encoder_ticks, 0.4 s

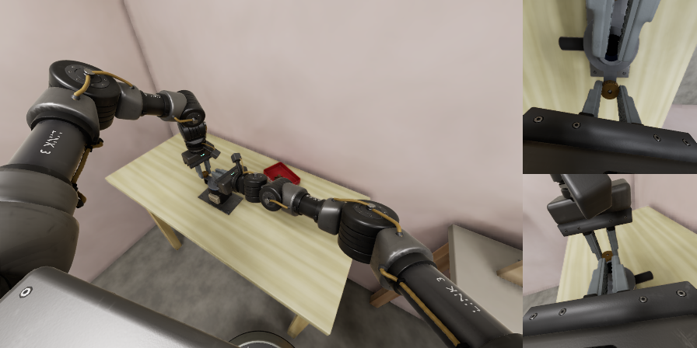R joints 65 -18 -98 52 -2 -6 -107, 577 342 160, 37 88 -31, 92 -39 0, 9. L joints 102 36 -132 75 -58 18 -166, 595 410 122, 0 0 -100, -90 43 0, 25. Torso joints 798. Base. Camera 127 24 677, 68 21 -71, 30 -95 0
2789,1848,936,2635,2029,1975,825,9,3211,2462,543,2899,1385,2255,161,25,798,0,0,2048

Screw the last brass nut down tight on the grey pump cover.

2789,1846,935,2630,2023,1975,827,9,3180,2477,616,2882,1330,2225,468,40,798,0,0,2048
